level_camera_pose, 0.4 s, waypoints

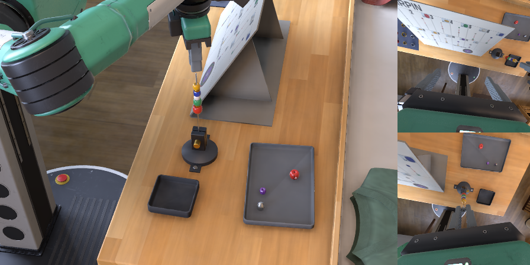R -33 796 1016, 1 100 0, 18 0 -98, 12. L -30 681 1262, 0 100 0, -16 0 -99, 110. Camera 1901, -2 70 72, 100 3 0
R492699504501600500518500402012 L493670566500600500484500401110

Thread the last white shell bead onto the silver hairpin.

R492705504501600500518500402008 L493670565
